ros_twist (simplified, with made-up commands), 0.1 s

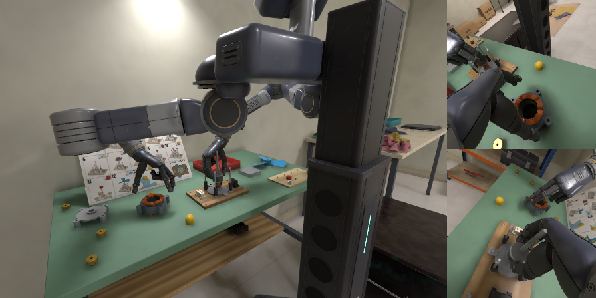R 318 66 83, -24 -1 -97, 9 100 -3, 35, tips 15 21 124, 24 70 125, 7 71 126, -10 43 56, -22 41 51. L 357 306 78, -25 17 -95, 56 83 0, 96, tips 15 12 123, 24 -106 124, 6 -106 126, -10 -40 66, -21 -39 59. Base. Camera -312 503 388, 78 -58 -26, -60 -80 -2

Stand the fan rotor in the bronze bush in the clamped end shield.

right_twist: {linear: {x: -0.001, y: -0.001, z: -0.014}, angular: {x: 0.00, y: 0.00, z: 0.00}}
right_gripper: {position: 0.020}
right_thumb: {thumb_x: 0.000, thumb_y: 0.000, thumb_z: 0.000}
right_index: {index_x: 0.000, index_y: 0.000, index_z: 0.000}
right_middle: {middle_x: 0.000, middle_y: 0.000, middle_z: 0.000}
right_ring: {ring_x: 0.000, ring_y: 0.000, ring_z: 0.000}
right_little: {little_x: 0.000, little_y: 0.000, little_z: 0.000}
left_twist: {linear: {x: 0.000, y: 0.000, z: 0.000}, angular: {x: 0.00, y: 0.00, z: 0.00}}
left_gripper: {position: 0.096}
left_thumb: {thumb_x: 0.000, thumb_y: 0.000, thumb_z: 0.000}
left_index: {index_x: 0.000, index_y: 0.000, index_z: 0.000}
left_middle: {middle_x: 0.000, middle_y: 0.000, middle_z: 0.000}
left_ring: {ring_x: 0.000, ring_y: 0.000, ring_z: 0.000}
left_little: {little_x: 0.000, little_y: 0.000, little_z: 0.000}
cmd_vel: {linear: {x: 0.000, y: 0.000}, angular: {z: 0.00}}
